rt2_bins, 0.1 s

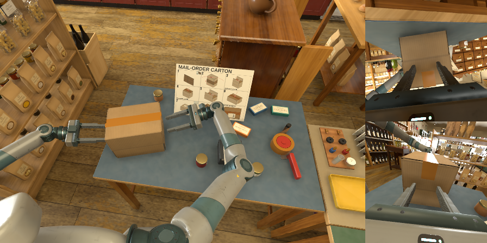R 659 -215 126, -12 96 -26, 99 13 0, 70. L 615 116 126, 13 -96 -26, 99 13 1, 70. Base. Camera 53 -287 1029, 57 0 -82, -2 -100 -2

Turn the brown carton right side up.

0 128 133 128 128 128 128 116 128 124 128 128 128 128 116 128 128 128
